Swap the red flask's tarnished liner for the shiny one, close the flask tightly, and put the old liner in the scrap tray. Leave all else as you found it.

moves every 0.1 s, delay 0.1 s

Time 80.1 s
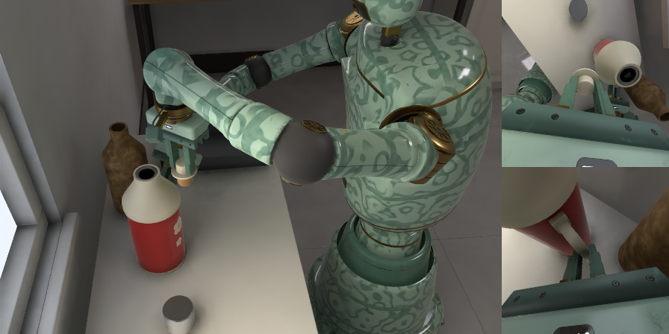C541 R445715466464572441415500552013e506681558 L460658437501600501416500555028e518613391

L457484516500507501500
L465506513499507501500
L477517508499506501500
L489512502
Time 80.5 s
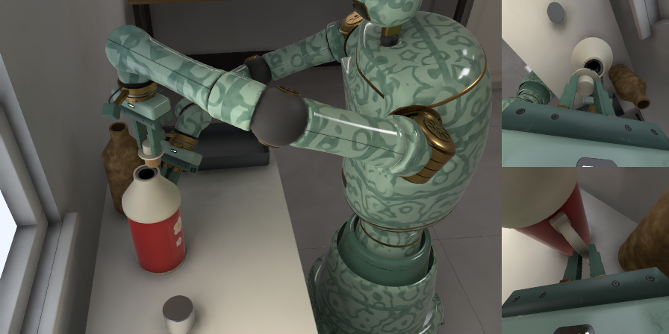C541 R445715466464572441415500552013e506681558 L448659442501600500421500562028e511614407

L498504500500501501500
hold
hold
L496503500
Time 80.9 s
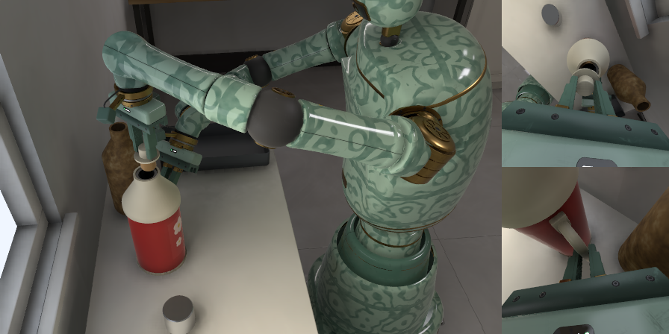C541 R445715466464572440415500552013e506681558 L447660443500600500422500562028e511614407

L493507501
L494511502500501500500
L498513501
L500513500
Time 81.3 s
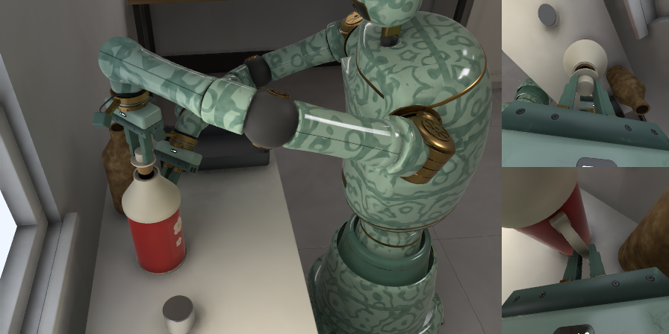C541 R445715466464572440415500552013e506681559 L445665443500600500422500563028e509617409

L501512500
L501508500
hold
hold
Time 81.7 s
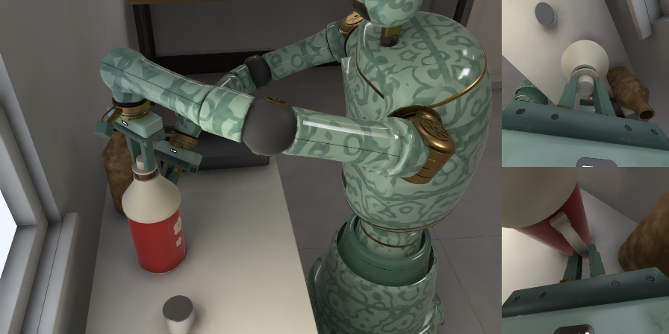C541 R445715466464572440415500552013e506681559 L445667443500600500422500563028e509619408

hold
L501504500
L501510500
L501513500
L501513500
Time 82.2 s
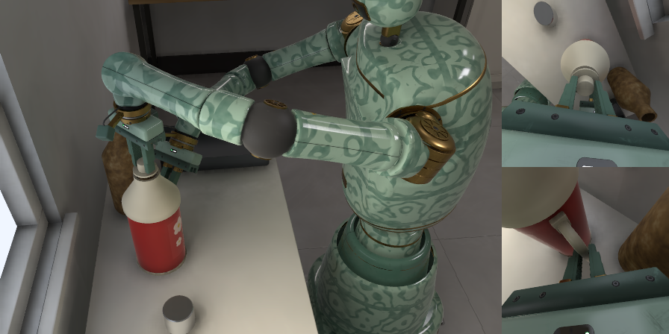C541 R445715466464572440415500552013e506681559 L445671443500600500422500563028e508620407

L500513500
L500516500
L500517500
hold
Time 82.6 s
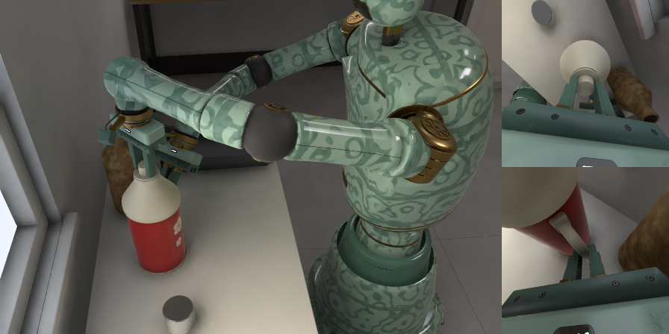C541 R445715466464572441415500552013e506681558 L446672443499600500422499563029e508621406

hold
hold
L500505500
L500499500
L500497500
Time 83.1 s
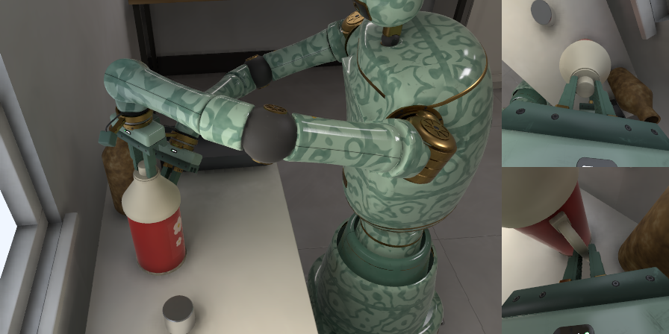C541 R445715466464572441415500552013e506682559 L446672443499600501422499563028e508621406

hold
hold
L501497500500500500540
L501497500500500500540
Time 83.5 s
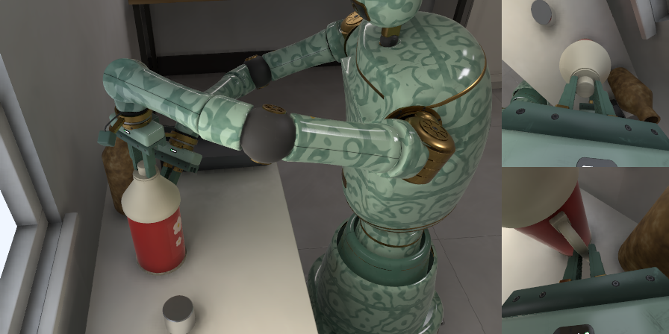C541 R445715466464572440415500552013e506681559 L445672443499600501422499563052e508621406

L501498500499500499540
L501500500499500499525
L500500500
hold
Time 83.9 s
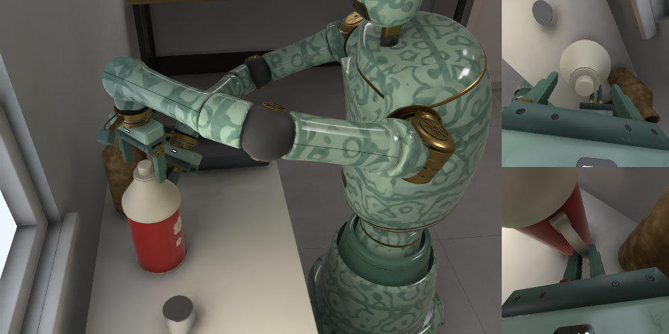C541 R445715466464572440415500552013e506681559 L445672443500600500422500563092e508621407

L500497499
L500484496
L498474491
L495491477500501500500
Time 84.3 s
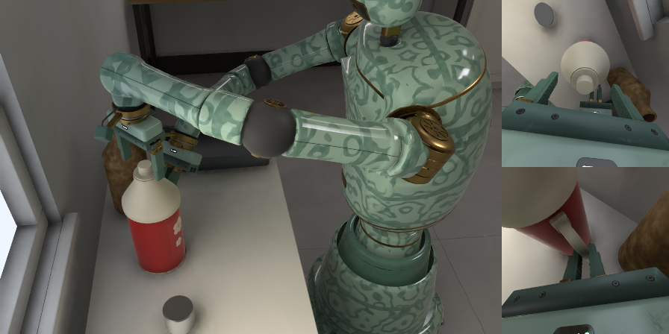C541 R445715466464572440415500552013e506681559 L445666441500600500422500563092e509618408

L492519464500502500500
L490538459500502500500
L492541461500502500500
L498542464500502500500
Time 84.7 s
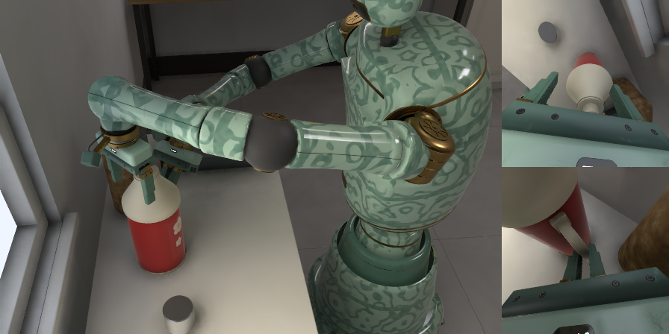C541 R445715466464572440415500552013e506681559 L440680424500600500424500565092e509625401

L504544465500502500500
L510545467
L515545469500501500500
L521544471500502500500
